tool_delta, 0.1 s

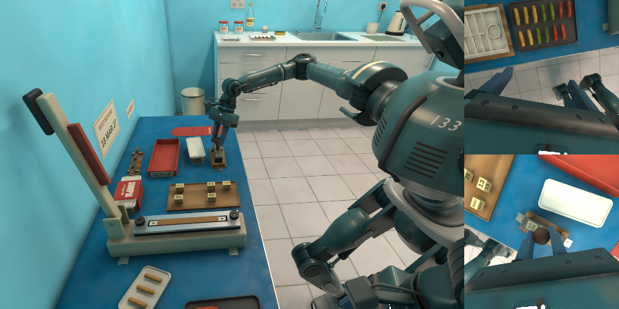R -47 510 867, -25 93 -25, -72 0 69, 30. L 173 413 151, -32 94 9, 29 0 96, 110. Camera 1333, 1 55 83, 100 -2 0

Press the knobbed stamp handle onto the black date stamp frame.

R498500503500500500470 L500500500
